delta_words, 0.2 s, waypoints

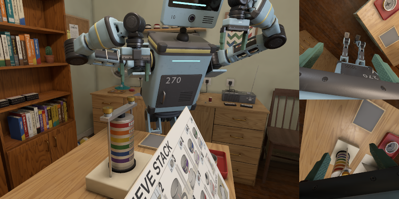R -58 101 730, 0 100 -1, 96 0 29, 88. L 389 -33 880, 0 100 0, -95 0 -30, 110. Base. Camera 421, 0 25 97, 100 -2 0

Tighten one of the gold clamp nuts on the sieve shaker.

R up 2 away 10 tipaway 1 L right 0 tipaway 0 B500500500
